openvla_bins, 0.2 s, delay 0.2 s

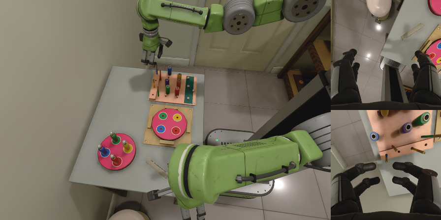R -57 -233 838, 1 51 86, -35 81 -48, 32, tips 18 -27 131, 18 21 131, -18 21 131, -18 -21 131. L 52 223 486, 1 51 86, -26 -83 50, 126, tips 18 74 147, 18 -74 147, -18 -74 147, -18 74 147. Base. Camera 696, -1 -51 -86

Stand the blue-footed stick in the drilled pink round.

128 128 128 128 128 128 41 128 130 126 128 123 126 128 123 126 128 133 126 128 128 128 128 128 128 255 128 128 128 128 128 128 128 128 128 128 128 128 128 128 128
